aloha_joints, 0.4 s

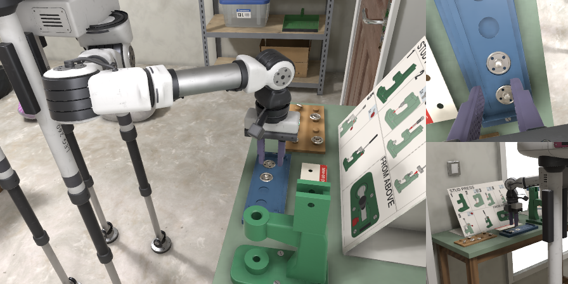R joints 72 105 -91 112 -76 83 -52, 681 -122 58, 0 0 -100, -100 -2 0, 31. Torso joints 561. Camera 776 -755 596, -27 75 -60, 95 29 -8
[1.260, 1.831, -1.589, 1.954, -1.335, 1.457, -0.911, 0.28, 0.561]

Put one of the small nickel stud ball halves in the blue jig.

[1.035, 1.857, -1.603, 1.911, -1.311, 1.439, -0.614, 0.28, 0.561]
